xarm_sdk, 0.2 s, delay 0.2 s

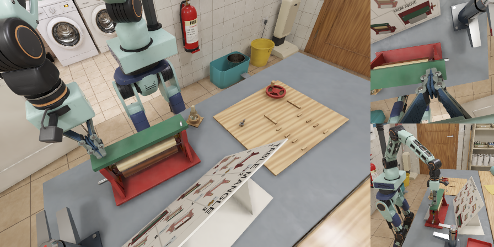R 489 -292 1033, 0 0 -100, 5 -100 0, 0. Base. Camera 848 -196 1407, -60 27 -75, 52 85 -11
arm.set_servo_cartesian([489.1, -292.2, 1032.9, -180.0, 0.3, 2.6])
arm.set_gripper_position(0)
base.move(0.0, 0.0, 0.0)

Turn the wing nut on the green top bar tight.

arm.set_servo_cartesian([480.4, -331.4, 1032.3, -180.1, -0.2, 10.5])
base.move(-0.1, 0.1, 0.0)
